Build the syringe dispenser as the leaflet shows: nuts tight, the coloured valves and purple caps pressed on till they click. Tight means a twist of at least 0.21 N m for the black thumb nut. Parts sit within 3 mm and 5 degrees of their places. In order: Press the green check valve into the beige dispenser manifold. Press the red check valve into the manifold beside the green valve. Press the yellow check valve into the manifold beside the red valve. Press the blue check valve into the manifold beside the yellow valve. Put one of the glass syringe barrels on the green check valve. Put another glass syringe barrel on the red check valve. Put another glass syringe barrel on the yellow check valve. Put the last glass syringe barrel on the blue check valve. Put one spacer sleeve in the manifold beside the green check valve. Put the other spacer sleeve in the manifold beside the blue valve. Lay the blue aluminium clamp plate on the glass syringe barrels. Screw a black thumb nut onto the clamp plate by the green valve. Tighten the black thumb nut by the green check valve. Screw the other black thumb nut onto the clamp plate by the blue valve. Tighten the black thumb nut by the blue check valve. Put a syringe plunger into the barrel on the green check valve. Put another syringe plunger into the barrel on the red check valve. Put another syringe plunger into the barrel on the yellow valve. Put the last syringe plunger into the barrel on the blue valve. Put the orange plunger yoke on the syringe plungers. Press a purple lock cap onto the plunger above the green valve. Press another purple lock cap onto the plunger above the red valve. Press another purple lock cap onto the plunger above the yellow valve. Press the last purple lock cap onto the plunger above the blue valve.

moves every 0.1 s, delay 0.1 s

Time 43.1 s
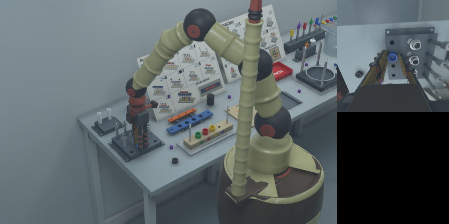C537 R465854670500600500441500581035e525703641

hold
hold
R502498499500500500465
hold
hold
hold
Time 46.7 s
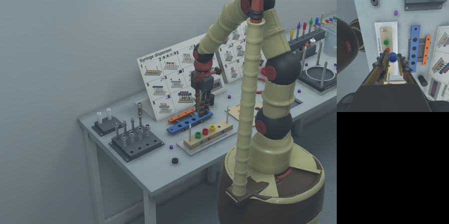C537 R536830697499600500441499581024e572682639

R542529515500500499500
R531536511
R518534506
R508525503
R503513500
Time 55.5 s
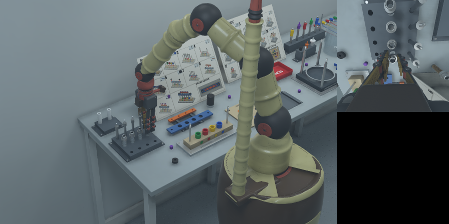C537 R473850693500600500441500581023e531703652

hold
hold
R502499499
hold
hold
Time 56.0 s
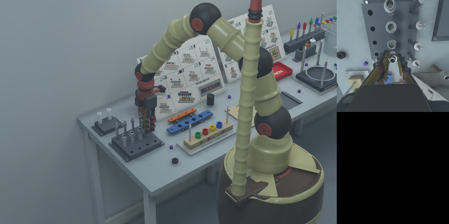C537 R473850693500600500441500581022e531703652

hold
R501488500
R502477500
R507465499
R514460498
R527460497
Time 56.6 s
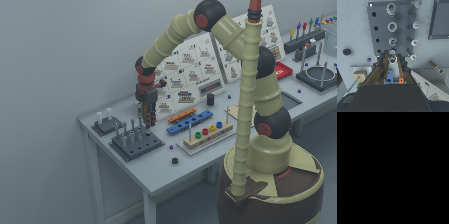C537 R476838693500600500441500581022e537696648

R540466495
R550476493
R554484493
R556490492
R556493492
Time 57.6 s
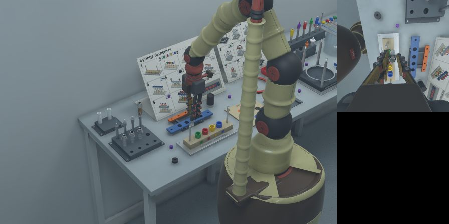C537 R525830686499600500441500581022e568681635

R512519498
R504510499
R502503499
hold
hold
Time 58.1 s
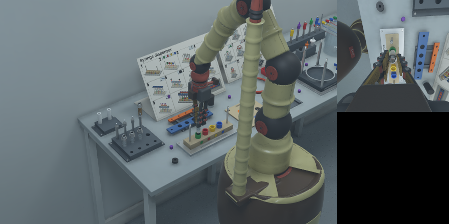C537 R528836686500600500441500581022e567682637

hold
R500504499
R500509498
R501512498
R501511500e492504511
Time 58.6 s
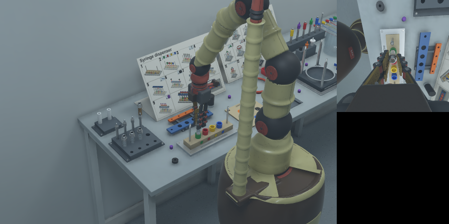C537 R528839685500600500441500581022e565684639

R502507500500500501500e493502509
hold
hold
hold
R501502499500500500513
hold
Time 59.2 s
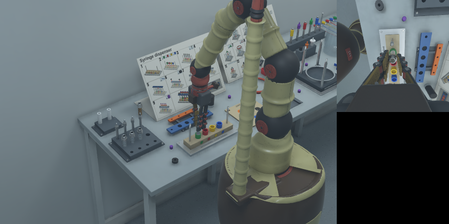C537 R528840685500600500441500581022e564684641

hold
hold
hold
hold
hold
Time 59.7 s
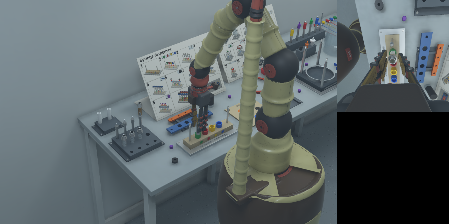C537 R527841685500600500441500581035e564684641

hold
hold
hold
R501488500
R501476500
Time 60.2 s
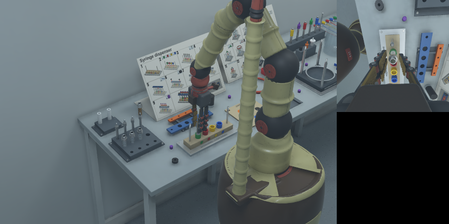C537 R528840685500600500441500581035e564684640

R497465500
R491464500
R477470501
R463480502
R453491502
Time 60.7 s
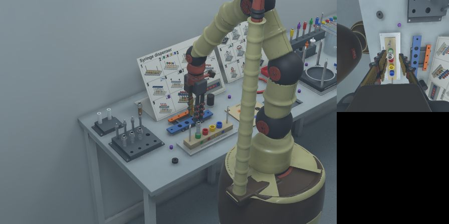C537 R519825685500600500441500581035e567679633

R448499502
R448503501
R448504501
R449505501
R449506501
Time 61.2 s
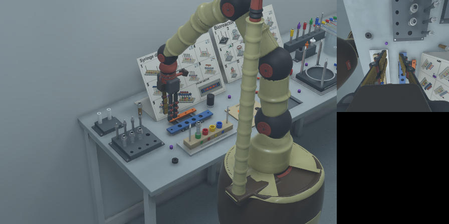C537 R491826687501600500441500581035e551685640

R449508501
R451512501
R458520501
R467526500
R481525500
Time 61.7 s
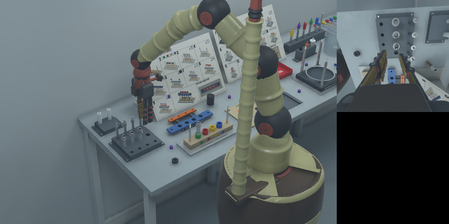C537 R468835687501600500441501581035e534696645

R493519500
R500509500
R502502500
hold
hold
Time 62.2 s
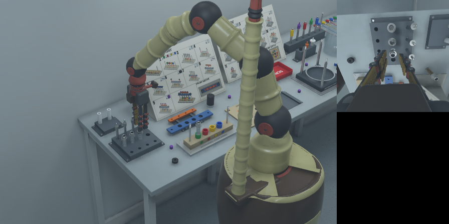C537 R465840687500600500441500581035e530699647

R501506500
R501513499
R502517499
R502516499
R502513500
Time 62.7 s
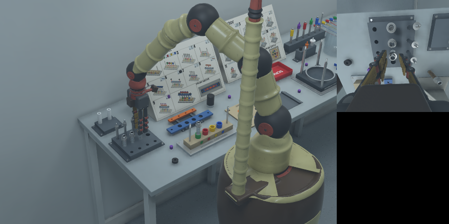C537 R465847687500600500441500581035e528703648

R501508500
R501503500
hold
hold
R502498499500500500465
hold
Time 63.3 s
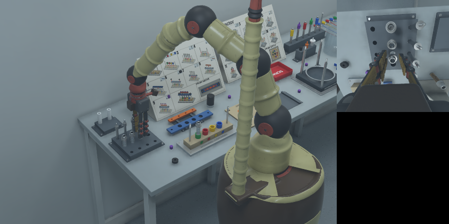C537 R465850687500600500441500581035e527704649

hold
hold
hold
hold
hold
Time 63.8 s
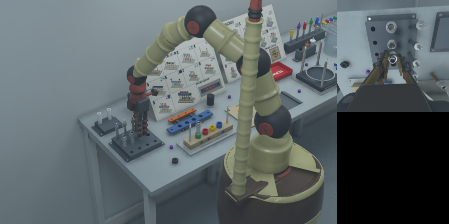C537 R465850687500600500441500581023e527704649

hold
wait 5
R502498500
hold
hold
hold
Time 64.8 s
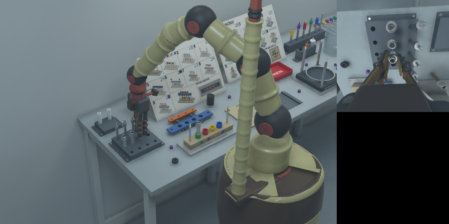C537 R465850687500600500441500581022e527704649

R501488500
R501477500
R503464500
R506458500
R514453501
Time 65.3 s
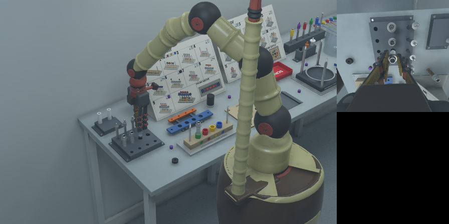C537 R466840687499600500441500581022e530700647

R523454501
R534458502
R543465502500500499500
R550474503
R553480503
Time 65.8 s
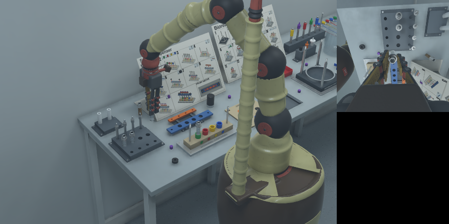C537 R484819688499600500441499581022e551685639

R554485503
R554489503
R556493503
R556496503
R556502503
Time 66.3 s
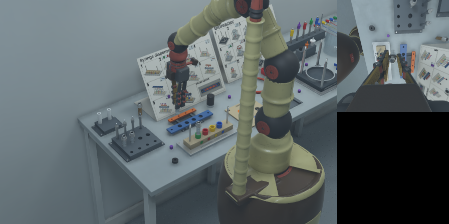C537 R511814690499600500441499581022e568678632

R554508503
R550518503
R543526503
R531534501
R520537500
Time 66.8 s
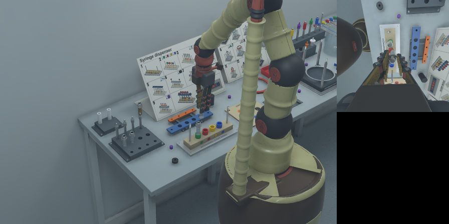C537 R534825691499600500441500581022e574679633

R510533500
R504523500
R502511499
hold
hold
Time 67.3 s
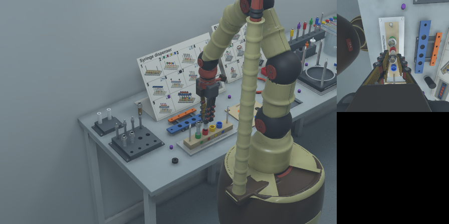C537 R536835691500600500441500581022e570682639

hold
R500503500499500500500
R499506500
R500508500499500499500
R501507500
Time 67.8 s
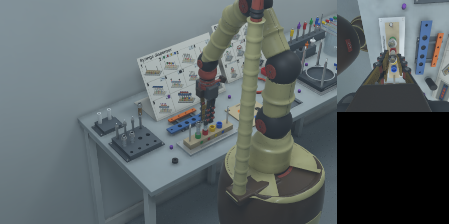C537 R536838691501600499441501581022e568683641

R501507499
R501507499500500501500
hold
hold
hold
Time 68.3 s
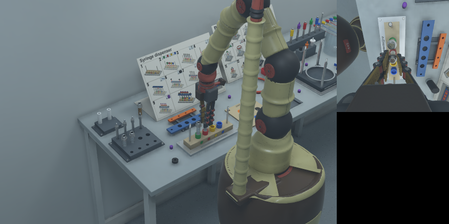C537 R535840691501600499441501581022e567685643

R502502500500500500513
hold
hold
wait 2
R501500499
hold
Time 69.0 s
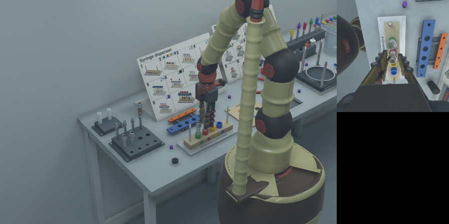C537 R536841692501600499441501581035e567685644

hold
hold
hold
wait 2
R502487500
R501475500
